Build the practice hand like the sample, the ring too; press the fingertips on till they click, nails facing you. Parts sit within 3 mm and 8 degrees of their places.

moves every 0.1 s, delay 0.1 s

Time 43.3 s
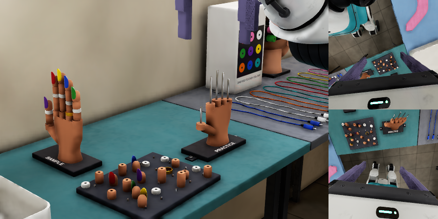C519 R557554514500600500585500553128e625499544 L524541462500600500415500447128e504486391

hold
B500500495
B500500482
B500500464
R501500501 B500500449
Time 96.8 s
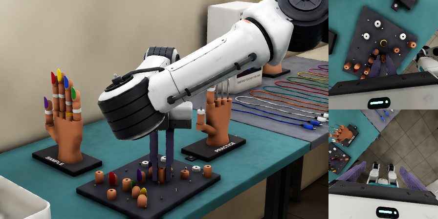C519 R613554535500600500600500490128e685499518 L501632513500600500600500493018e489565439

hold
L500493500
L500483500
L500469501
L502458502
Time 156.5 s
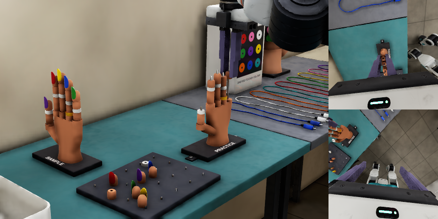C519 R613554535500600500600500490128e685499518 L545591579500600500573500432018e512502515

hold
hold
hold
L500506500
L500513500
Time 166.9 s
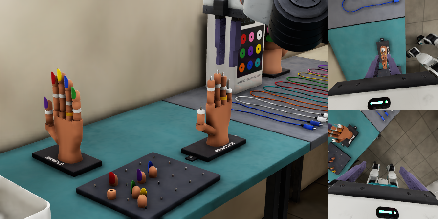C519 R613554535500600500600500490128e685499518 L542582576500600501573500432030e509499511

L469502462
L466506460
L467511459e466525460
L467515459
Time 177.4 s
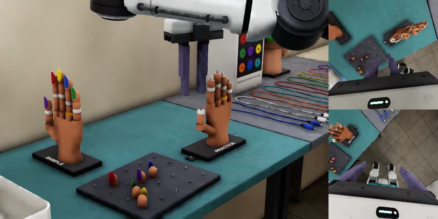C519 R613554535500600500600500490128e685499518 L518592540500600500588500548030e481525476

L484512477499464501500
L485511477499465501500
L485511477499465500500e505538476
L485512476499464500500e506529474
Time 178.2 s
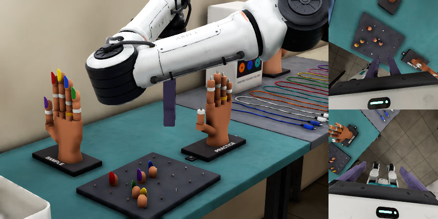C519 R613554535500600500600500490128e685499518 L504602520500600500500500600030e482555452

L482513473500465500500
L481514472499465500500
L480516470499465500500
L479519468499466501500
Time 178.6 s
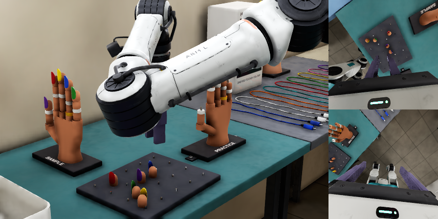C519 R613554535500600500600500490128e685499518 L496608508501600500449500586030e488563438

L480524469499470501500
L483528474500476500500
L489525484500487500500
L495518493
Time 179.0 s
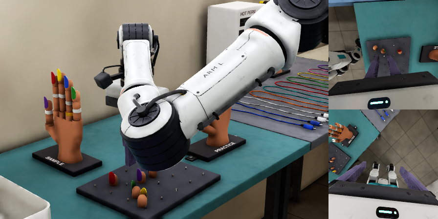C519 R613554535500600500600500490128e685499518 L488619496501600500418500558030e498571425

L499509498
L500503500
hold
hold
L500505500500499500500
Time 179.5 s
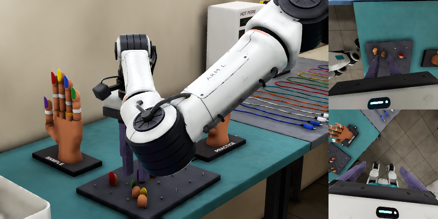C519 R613554535500600500600500490128e685499518 L487622495500600500418500558030e500572423

L500511500
L500517500e502500497
L500519500
L500517500
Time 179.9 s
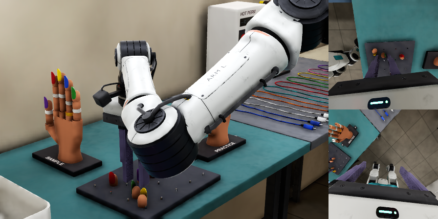C519 R613554535500600500600500490128e685499518 L487627495500600500418500557030e501572422

L501513500
L500507500
hold
hold
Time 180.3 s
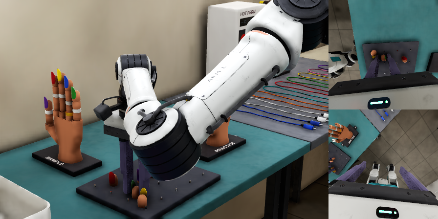C519 R613554535500600500600500490128e685499518 L487632495500600500418500557030e502573422

L500500500500500500470
hold
hold
hold
hold
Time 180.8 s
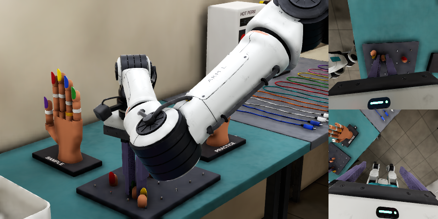C519 R613554535500600500600500490128e685499518 L487633495500600500418500557018e502573422

hold
L500493500
L501484501
L504472505
L507464511500502500500
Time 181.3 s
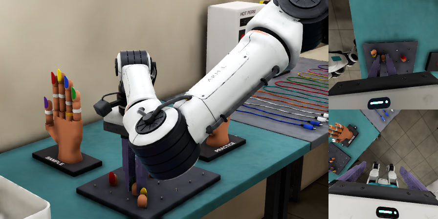C519 R613554535500600500600500490128e685499518 L487629495500600500418500557018e501573422

L514464521500514500500
L519469530499527500500
L521475533499533500500
L521480531500535500500
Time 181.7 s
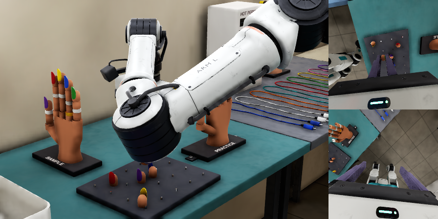C519 R613554535500600500600500490128e685499518 L493615504500600500431500573018e493568432

L520484529501535499500e481478530
L519485527501535499500e483476529
L517486525500535499500
L516487525500535499500
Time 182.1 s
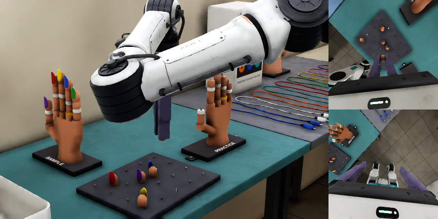C519 R613554535500600500600500490128e685499518 L502607516500600500477500597018e484559446

L515487524501535499500
L515487523501535500500
L515487523501534500500
L515487523500534500500
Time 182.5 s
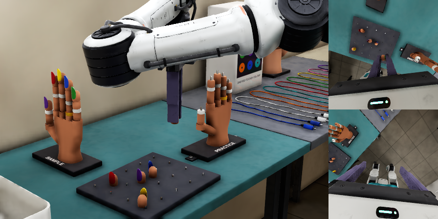C519 R613554535500600500600500490128e685499518 L509601527500600500530501595018e480548459

L515487522500535499500
L515488522501535499500
L515488522501535499500
L514487522501535500500
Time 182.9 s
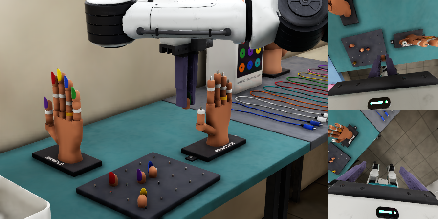C519 R613554535500600500600500490128e685499518 L516595536500600500574500567018e480534471

L515487523501535500500
L516487523500535500500e510474527
L516487524500535500500
L516487525500535499500
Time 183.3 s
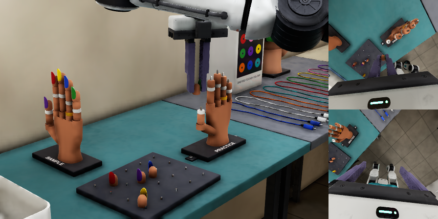C519 R613554535500600500600500490128e685499518 L522590546499600500598501521018e483521482

L517485526501535499500
L518484527501536500500
L520484530500536500500
L522485534500534500500
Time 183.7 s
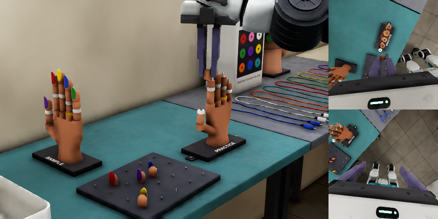C519 R613554535500600500600500490128e685499518 L530584557500600500595500468018e490511494

L525489538501529500500
L526493539501522500500
L521503532501512500500
L515512523501504500500
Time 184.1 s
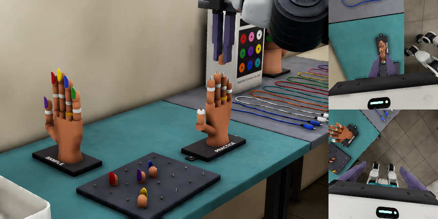C519 R613554535500600500600500490128e685499518 L541579573500600499573500431018e503504509

L507519512
L502523504
L499522500
L499517499
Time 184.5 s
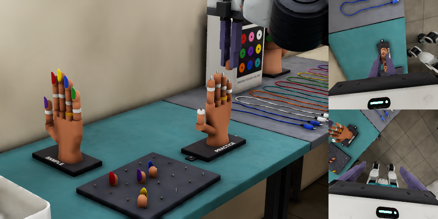C519 R613554535500600500600500490128e685499518 L545586579499600500570500429018e509506515

L500512499
L500508500
L500504500
L500503500
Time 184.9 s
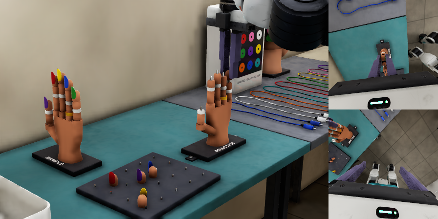C519 R613554535500600500600500490128e685499518 L545591579500600500570500429018e509508515

hold
hold
L500507500
L500511500e502501502
L500514500e503499502
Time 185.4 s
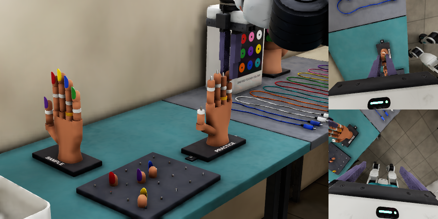C519 R613554535500600500600500490128e685499518 L545592579500600500570501429018e509508515

L500516500e503500502
L500514500e502501502
L500512500
L500506500
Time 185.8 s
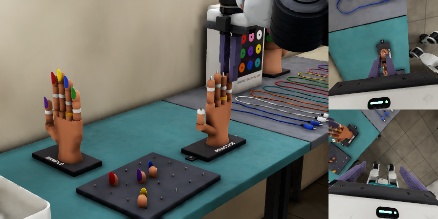C519 R613554534500600500600500490128e685499518 L545593579499600501570501429018e510506516

L500499500
L500498500
hold
hold
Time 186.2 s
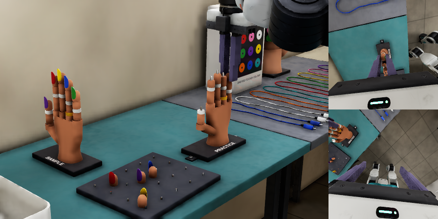C519 R613554535500600500599500490128e685499518 L545593579500600500570500429018e510506516

hold
L500499500500500500512
hold
hold
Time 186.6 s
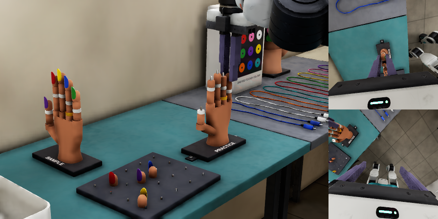C519 R613554535500600500600500490128e685499518 L545593579500600500570500429020e510506516

L500500500
hold
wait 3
L500493500
L500484499
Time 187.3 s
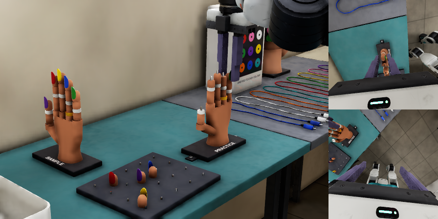C519 R613554535500600500600500490128e685499518 L545593579500600500570500429030e510506516

L499475497
L496471493
L490478482
L483490471500498500500
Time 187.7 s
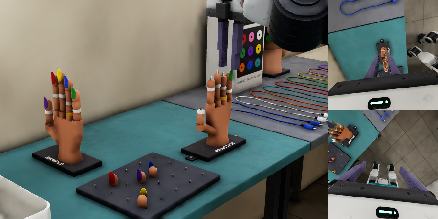C519 R613554535500600500600500490128e685499518 L544583578500600500570501429030e509502513

L477499461500491500500e468506466
L474503455499483500500e465512460
L473509453499478500500e466519458
L474514453499474500500e468527457
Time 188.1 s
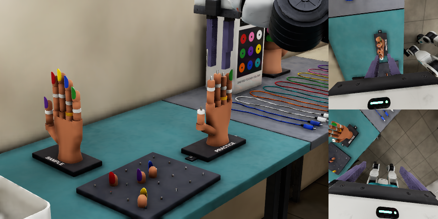C519 R613554535500600500600500490128e685499518 L535581562500600501579501439030e496504498

L474518454499470500500
L474520455499468500500
L475521455499466500500
L476522455499465500500
